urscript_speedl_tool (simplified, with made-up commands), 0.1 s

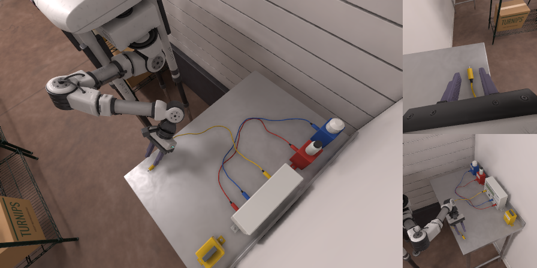R -269 744 249, -53 65 -54, -73 -2 68, 40. Base. Camera 803, -9 90 42, 100 10 0

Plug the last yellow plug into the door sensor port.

speedl(in_tool([-0.041, -0.010, 0.093, 0.00, 0.00, 0.00]), a=5)
rq_move(163)
set_base([0.000, 0.000, 0.00])
